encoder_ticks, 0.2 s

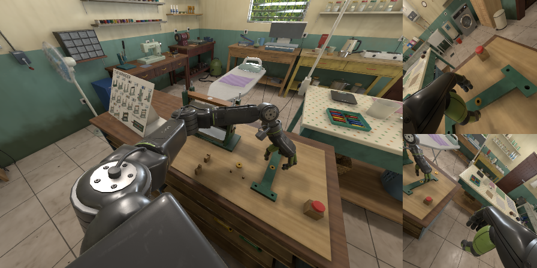R joints 139 81 -91 118 104 -93 26, 351 -329 343, 0 0 -100, 97 26 0, 34, tips 15 22 125, 21 72 125, 4 71 125, -12 72 121, -27 74 109. L joints 72 36 -71 82 97 -66 -39, 534 101 65, 0 0 -100, -22 98 0, 54, tips 15 -12 125, 23 -81 126, 7 -81 125, -10 -40 66, -22 -39 60. Torso joints 431. Base. Head 48 42. Camera 79 61 527, 50 55 -67, 74 -67 0
3625,2975,1008,3396,3232,986,2345,34,15,22,125,21,72,125,4,71,125,-12,72,121,-27,74,109,2872,2457,1242,2978,3152,1294,1609,54,15,-12,125,23,-81,126,7,-81,125,-10,-40,66,-22,-39,60,431,0,0,2048,2589,2526

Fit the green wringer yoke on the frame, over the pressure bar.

3624,2975,1008,3396,3231,987,2345,34,15,22,125,21,72,125,4,71,125,-12,72,121,-27,74,109,2859,2455,1240,2973,3146,1304,1602,54,15,-12,125,23,-81,126,7,-81,125,-10,-40,66,-21,-39,60,431,0,0,2048,2589,2526
